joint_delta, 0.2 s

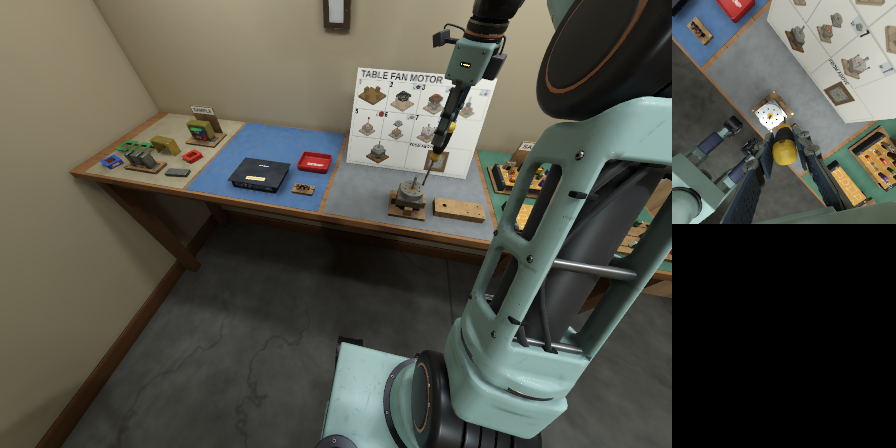R joints 1 23 3 69 0 88 117, 553 16 233, 1 2 -100, 91 -42 0, 31. Torso joints 194. Base. Camera -6 152 523, 61 14 -78, 22 -98 0

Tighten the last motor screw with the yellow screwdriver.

R473497461507513492707469 B500500500
